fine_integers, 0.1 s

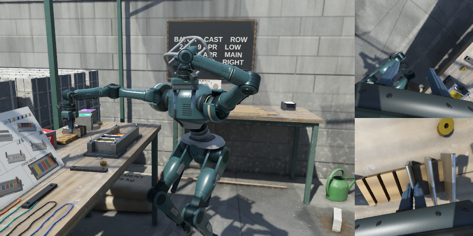R 516 -510 51, -1 0 -100, -85 -53 1, 6. L 401 267 277, 0 0 -100, 79 -62 0, 64. Base. Camera 1289 1005 475, -74 -64 -21, -66 75 2
51598,-51037,5113,27458,-15183,-69,553,40130,26716,27746,28252,13697,-98,6378,0,0,0

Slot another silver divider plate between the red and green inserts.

51598,-51037,6414,27460,-15184,-70,50,40160,26696,27731,28250,13698,-98,6378,2,9,2
